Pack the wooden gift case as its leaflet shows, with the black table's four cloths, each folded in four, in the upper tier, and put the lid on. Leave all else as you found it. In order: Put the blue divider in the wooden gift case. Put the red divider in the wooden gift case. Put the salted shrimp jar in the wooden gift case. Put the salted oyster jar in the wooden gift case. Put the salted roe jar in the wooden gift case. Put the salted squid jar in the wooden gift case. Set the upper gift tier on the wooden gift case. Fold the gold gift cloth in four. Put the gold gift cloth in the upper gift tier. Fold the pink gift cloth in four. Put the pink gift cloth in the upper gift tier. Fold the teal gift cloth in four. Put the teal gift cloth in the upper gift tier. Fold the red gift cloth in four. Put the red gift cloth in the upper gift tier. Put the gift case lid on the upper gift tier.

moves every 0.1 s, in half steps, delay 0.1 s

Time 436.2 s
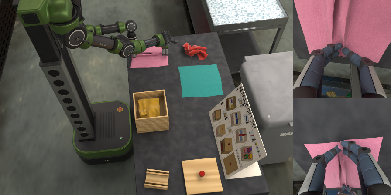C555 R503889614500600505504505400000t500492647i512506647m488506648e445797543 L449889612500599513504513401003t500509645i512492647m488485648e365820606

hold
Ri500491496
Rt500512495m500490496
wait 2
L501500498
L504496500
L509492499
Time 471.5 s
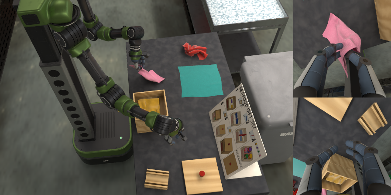C555 R512843423500600500424500435019t500481645i512517647m488517646e435808466 L466848550516599504466509406000t500507646i512494648m488496647e392822606

L538428465491472501500
L538426465491472501500
L538426465491472501500
L538428465494472500500
L535428464494474500500
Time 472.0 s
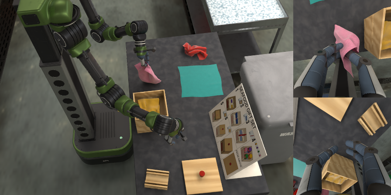C555 R512843423500600500424500435019t500481645i512517647m488517646e435808466 L474835543514599502485504401000t500506646i512494648m488496647e403820599

L531426462494476500500
L522424459494480500500
L511422457496484499500
L503422456498490499500
L498420454500492500500
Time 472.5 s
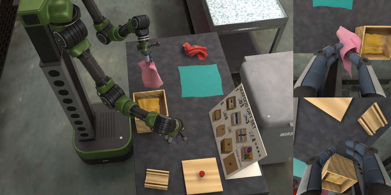C555 R512843423500600500424500435019t500481645i512517647m488517646e435808466 L480818533514599500503500400000t500506646i512494648m488496647e414816590

L495422456500494500500
L494422453500494500500
L494424453500494500500
L495426451500494500500
L495436445499494502500
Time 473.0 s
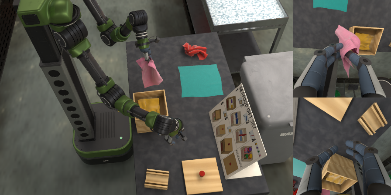C555 R512843423500600500424500435019t500481645i512517647m488517646e435808466 L479801523514599501508500400000t500506646i512494648m488496647e423809579

L496448437499496504500
L495462426497498508500
L497472420499498508500
L496480418498500510500
L496484424497500508500
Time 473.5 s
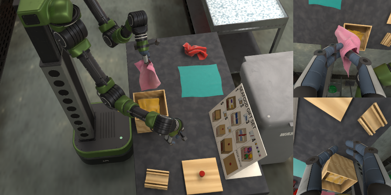C555 R512843423500600500424500435019t500481645i512517647m488517646e435808466 L479792508509600501510500401000t500506646i512494648m488496647e429800567

L497488439498500506500
L498490459499500504500
L497494480
hold
L497498501498500499500
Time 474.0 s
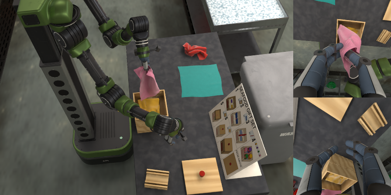C555 R512843423500600500424500435019t500481645i512517647m488517646e435808467 L478790497505600501510501401000t500506646i512494648m488496647e431794560

hold
hold
hold
hold
hold
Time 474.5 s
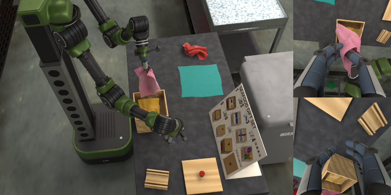C555 R512843423500600500424500435019t500481645i512517647m488517646e435808467 L478790497505600500510500401000t500506646i512494648m488496647e431794560

hold
hold
hold
hold
hold
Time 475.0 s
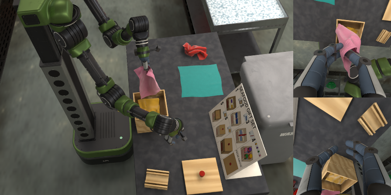C555 R512843423500600500424500435019t500481645i512517647m488517646e435808467 L478790497505600500510500401000t500506646i512494648m488496647e431794560

hold
hold
hold
hold
hold
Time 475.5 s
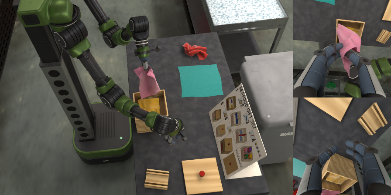C555 R512843423500600500424500435019t500481645i512517647m488517646e435808467 L478790497505600500510500401000t500506646i512494648m488496647e431794560

hold
hold
hold
hold
hold
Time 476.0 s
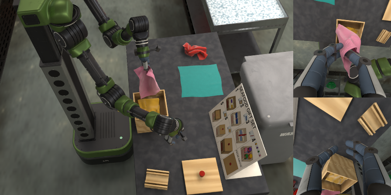C555 R512843423500600500424500435019t500481645i512517647m488517646e435808467 L478790497505600500510500401000t500506646i512494648m488496647e431794560

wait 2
L495500509
L495504519501502498500
L492508540501506498500
L490510556500510496500
L488514568500512496500
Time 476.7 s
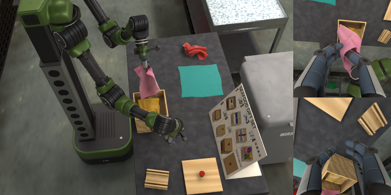C555 R512843423500600500424500435019t500481645i512517647m488517646e435808467 L478791499506600500509500400000t500506646i512494648m488496647e431796562

L486518572500512494500
L487526564502512494500
L490532550501514496500
L494542528501514498500
L497546509500512500500
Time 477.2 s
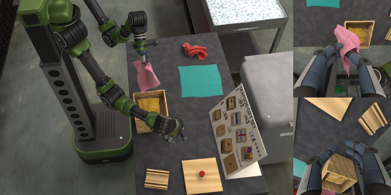C555 R512843423500600500424500435019t500481645i512517647m488517646e435808466 L476796513510599500499500400000t500506646i512494648m488496647e427803571

R497498501 L498542489500508500500
L501530475500506500500
L501518462
L500508453499502502500
L500504447
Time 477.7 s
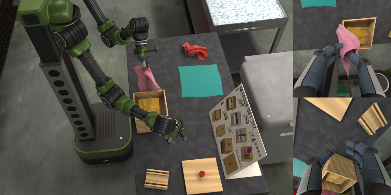C555 R512843423500600500424500435019t500481645i512517647m488517646e435808466 L477804509510600499493500400000t500506646i512494648m488496647e425805573

L501502445499500502500
L502506448499500502500
L503508450499500502500
L502514454499500504500
L501518456499500504500
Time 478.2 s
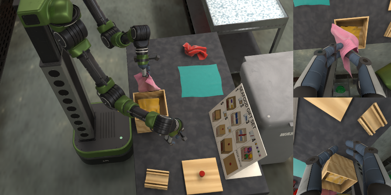C555 R512843423500600500424500435019t500481645i512517647m488517646e435808467 L477805498508600500493500400000t500506646i512494648m488496647e426802567

L502524460500500504500
L501528462
L501530462499498502500
L500532464499498502500
L501536468499496502500
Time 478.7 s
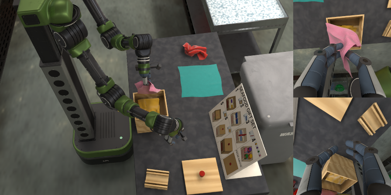C555 R512843423500600500424500435019t500481645i512517647m488517646e435808467 L478811488505600500493500400000t500506646i512494648m488496647e427799563

L502536471
L501536473497496501500
L501532473
L501526479
L499516485500498500500
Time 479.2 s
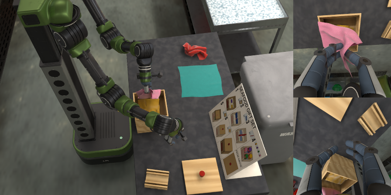C555 R512843423500600500424500435019t500481645i512517647m488517646e435808467 L479819482503600500496500400000t500506646i512494648m488496647e426798561

L498508493
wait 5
L497498503
hold
hold
hold
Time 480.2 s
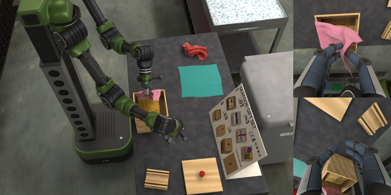C555 R512843423500600500424500435019t500481645i512517647m488517646e435808467 L479821480503600500496500400000t500506646i512494648m488496647e426797560

L498500499
L500506496
L500514489499498502500
L500522483499496502500
L499528478499494502500
L501532475499494502500
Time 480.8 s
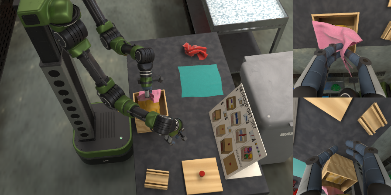C555 R512843423500600500424500435019t500481645i512517647m488517646e435808467 L479824478502600500498500400000t500506646i512494648m488496647e427797559

L501534475499494502500
L501534473499494502500
L500532472
L500530472497496501500
L500530470497496501500
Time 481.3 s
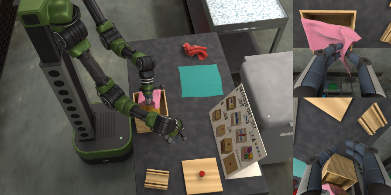C555 R512843423500600500424500435019t500481645i512517647m488517646e435808467 L480831472501600500502500400000t500506646i512494648m488496647e427794557

L503526469498494499500
L504524465
L502522465500496500500
L502520465500496500500
L501518468
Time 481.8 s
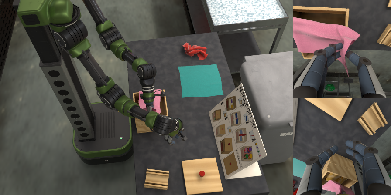C555 R512843423500600500424500435019t500481645i512517647m488517646e435808467 L481837464500600500505500400000t500506646i512494648m488496647e428790552

L500514477
L499510485498498499500
L498504493
hold
hold
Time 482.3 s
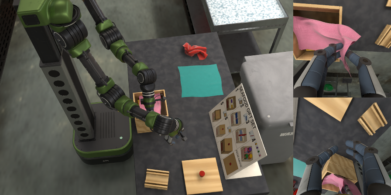C555 R512843423500600500424500435019t500481645i512517647m488517646e435808467 L481840460500600500507500400000t500506646i512494648m488496647e429785548

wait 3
L498498499
L498496495
L501494485
L501494479
L503494475
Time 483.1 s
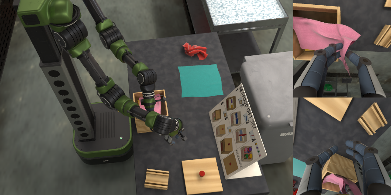C555 R512843423500600500424500435019t500481645i512517647m488517646e435808467 L481840458500600500507500400000t500506646i512494648m488496647e430783547

L503494475
L501494481
L500494487
L498494495
hold
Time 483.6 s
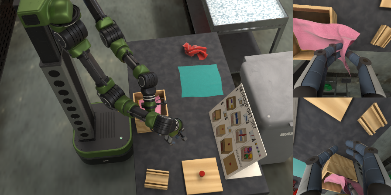C555 R512843423500600500424500435019t500481645i512517647m488517646e435808467 L482839453500600500507500400000t500506646i512494648m488496647e432775542

hold
hold
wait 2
L497498509
L494498515
L494500528501498498500
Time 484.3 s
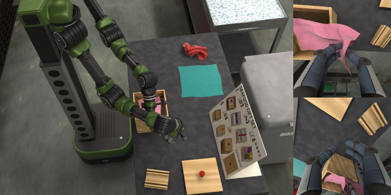C555 R512843423500600500424500435019t500481645i512517647m488517646e435808467 L482839453500600500507500400000t500506646i512494648m488496647e432775542

L492500538
L492500546500496500500
L490500550500496500500
L490502552
L491504552502496501500
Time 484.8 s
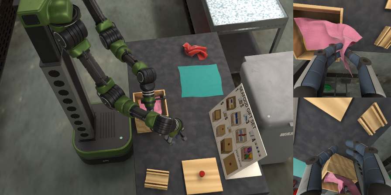C555 R512843423500600500424500435019t500481645i512517647m488517646e435808467 L481839461501600499509499400000t500506646i512494648m488496647e429785549

L491506552
L492508550
L490512550
L488514549
L491516548
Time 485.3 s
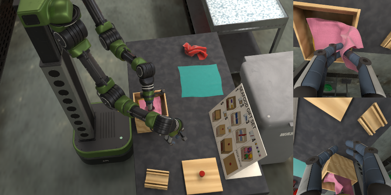C555 R512843423500600500424500435019t500481645i512517647m488517646e435808467 L480841472500600500510500401000t500506646i512494648m488496647e426795557

L491518548
L492518544
L491518541
L493514531
L495510524
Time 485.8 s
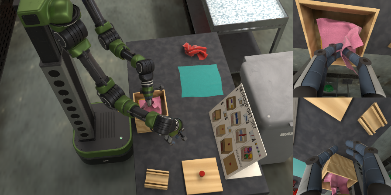C555 R512843423500600500424500435019t500481645i512517647m488517646e435808467 L479845481500600500510500401000t500506646i512494648m488496647e423802564

hold
hold
hold
hold
hold
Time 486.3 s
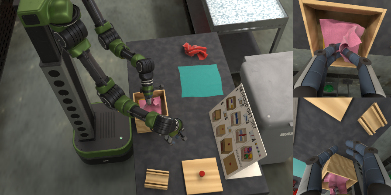C555 R512843423500600500424500435019t500481645i512517647m488517646e435808467 L479846483500600500510500401000t500506646i512494648m488496647e422804566

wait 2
L497498503
L498500506498500499500
L497504509496500499500
L496508516494500498500
L494512521492500499500
L494516528490500498500
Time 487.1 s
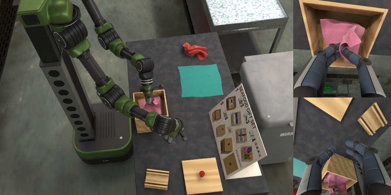C555 R512843423500600500424500435019t500481645i512517647m488517646e435808467 L479847484501600498510498401000t500506646i512494648m488496647e421805568

L496520528488500498500
L496524528488500498500
L497524525490500498500
L497524520490500498500
L496524518492500499500
